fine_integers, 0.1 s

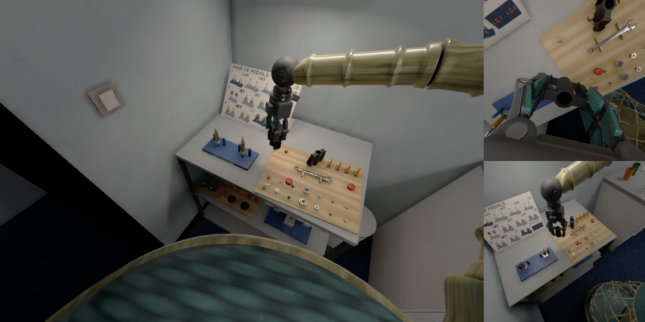R 697 25 212, -1 -1 -100, -87 -49 1, 71. Camera 125 18 684, 62 16 -76, 25 -97 0
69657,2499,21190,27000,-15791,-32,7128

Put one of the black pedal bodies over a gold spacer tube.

70335,6760,22068,28030,-14020,74,6024
